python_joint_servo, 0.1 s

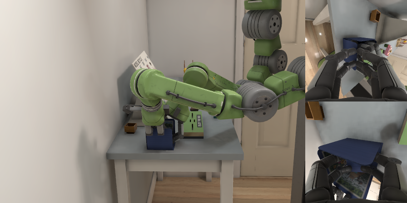R joints -18 -24 64 79 127 112 3, 540 -125 25, 49 -14 -86, -77 40 -50, 20, tips 19 -19 131, 18 17 130, -18 18 131, -18 -18 131. L joints -12 42 15 54 164 149 -147, 571 -75 87, -27 -61 -75, -33 -67 67, 0, tips 18 8 145, 18 -7 145, -18 -5 145, -18 5 145. Torso joints 604. Base. Camera 880 860 457, -29 -92 -27, -95 32 -5
right.servo_j([-0.312, -0.424, 1.110, 1.378, 2.215, 1.954, 0.046])
right.gripper.move(0.020)
right.move_thumb(0.019, -0.019, 0.131)
right.move_index(0.018, 0.017, 0.130)
right.move_middle(-0.018, 0.018, 0.131)
right.move_ring(-0.018, -0.018, 0.131)
left.servo_j([-0.210, 0.725, 0.259, 0.949, 2.870, 2.594, -2.558])
left.gripper.move(0.000)
left.move_thumb(0.018, 0.008, 0.145)
left.move_index(0.018, -0.007, 0.145)
left.move_middle(-0.018, -0.005, 0.145)
left.move_ring(-0.018, 0.005, 0.145)
torso.move(0.604)
base.move(0.000, 0.000, 0.000)

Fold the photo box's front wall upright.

right.servo_j([-0.252, -0.372, 1.169, 1.251, 2.264, 2.103, -0.076])
right.move_thumb(0.019, -0.018, 0.131)
right.move_index(0.018, 0.018, 0.130)
right.move_middle(-0.018, 0.018, 0.130)
right.move_ring(-0.018, -0.018, 0.130)
left.servo_j([-0.211, 0.741, 0.216, 0.978, 2.866, 2.598, -2.560])
left.move_thumb(0.018, 0.003, 0.143)
left.move_index(0.018, -0.002, 0.143)
left.move_middle(-0.018, -0.001, 0.142)
left.move_ring(-0.018, -0.001, 0.142)
